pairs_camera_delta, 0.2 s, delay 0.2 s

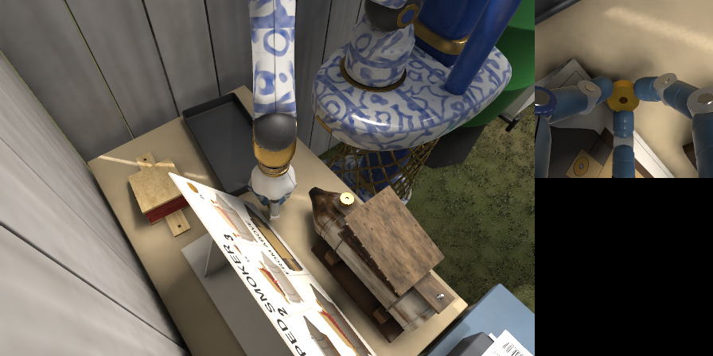R 12 59 779, 0 55 83, 90 37 -24, 19, tips 0 -18 145, 15 9 145, -15 8 145. Base. Camera 719, -1 -55 -83

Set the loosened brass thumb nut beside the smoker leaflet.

position x=+1 y=+12 z=+18 rotation rx=-0.3 ry=+0.9 rz=+0.6 grip=-15 thumb thumb_x=+0 thumb_y=+5 thumb_z=-2 index index_x=-6 index_y=-3 index_z=-3 middle middle_x=+6 middle_y=-3 middle_z=-3 | base forward=+0 left=+0 turn_left=+0.0
